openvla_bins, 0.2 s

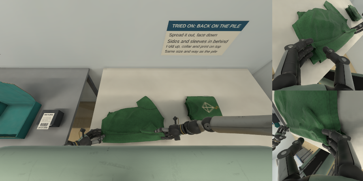R 172 297 761, -68 40 61, 73 49 49, 52, tips 0 -49 145, 23 20 146, 0 20 146, -23 20 147. L -241 303 757, 66 -13 74, 75 21 -63, 26, tips 0 24 145, 23 -21 147, 0 -21 147, -23 -21 147. Base. Head 0 57. Camera 847, 0 -54 -84

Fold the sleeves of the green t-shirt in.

128 128 128 128 128 128 84 128 133 128 128 128 128 128 128 128 128 128 128 128 128 128 128 128 128 53 128 128 128 128 128 128 128 128 128 128 128 128 128 128 128 128 128
